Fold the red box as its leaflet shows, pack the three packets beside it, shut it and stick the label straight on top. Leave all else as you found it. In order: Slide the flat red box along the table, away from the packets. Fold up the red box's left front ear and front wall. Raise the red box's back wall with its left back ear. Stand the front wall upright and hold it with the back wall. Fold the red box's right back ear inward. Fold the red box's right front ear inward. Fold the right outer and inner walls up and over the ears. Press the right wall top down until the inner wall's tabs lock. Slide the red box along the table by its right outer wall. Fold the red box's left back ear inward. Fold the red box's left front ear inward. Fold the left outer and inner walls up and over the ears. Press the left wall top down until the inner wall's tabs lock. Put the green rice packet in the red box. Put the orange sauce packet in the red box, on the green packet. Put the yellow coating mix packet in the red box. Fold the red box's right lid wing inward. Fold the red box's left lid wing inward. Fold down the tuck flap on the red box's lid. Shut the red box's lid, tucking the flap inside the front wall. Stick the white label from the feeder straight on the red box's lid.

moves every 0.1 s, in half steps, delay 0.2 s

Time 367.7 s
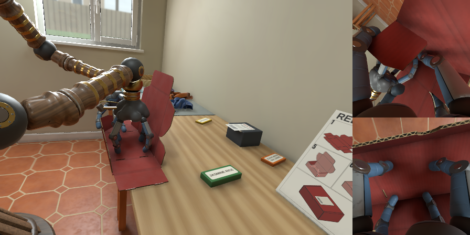C519 R465590429502600503551496586108t500430678i568500678m502558681r432500679e420539334 L450581461541550424479587545052t500537688i607509677m500466632r412499679e323517534

R494516498 L500508494
R491484495e503500492 L501508492
R489444490
R491406471 L499502496i491499503
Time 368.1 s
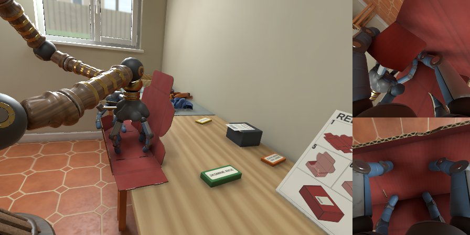C519 R464587428502600503551496586106t500431678i568500678m501557682r432500679e420539334 L451582460541550424479587545050t500536688i607505677m500466632r413496679e323518534

R491392452e534472463 Lt500502501i490497503
R497416448503494499500e536470453 Li490495503
R503460467 Li490494502
hold
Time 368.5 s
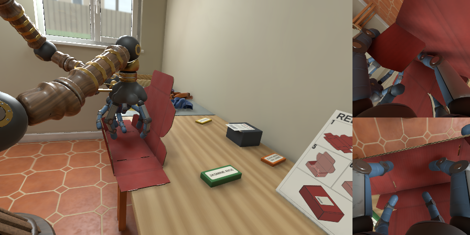C519 R464568420504600505549493587105t500431678i568500678m501556682r432500679e425535326 L450582460542550424479587545050t500535688i605503678m500466632r413496679e323518534

L498502499t500503500i491496502r509500501
R499498497500500500500 L498498499500500500500
R501478479503496499500e520482473 L498500499
R506454453503488497500e547454434 L500502500499498502500
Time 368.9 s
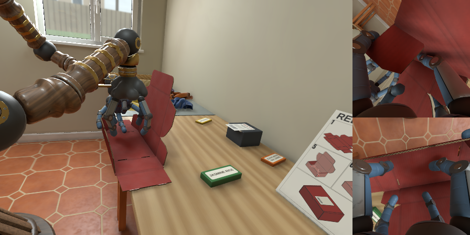C519 R463567420503600506549494587105t500431678i568500678m501556682r432500679e425535326 L450582460542550424479587545049t500535687i604500678m500466632r414496679e323518534

R516452429508476496500e535452408 L501502498499498504500
R526466414513464494500e498472397
R533476408517456493500e474484393
R536480404517454493500
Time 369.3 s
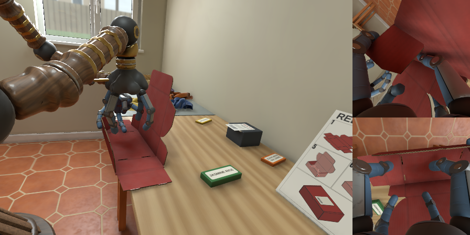C519 R468559404506599514529485595105t500431678i568500678m501556682r432500679e429527307 L451582460542550424478587545048t500534687i604500678m500466632r414495679e323518534

R538480403517454493500
R527486431510466495500
R510494472503486497500
hold
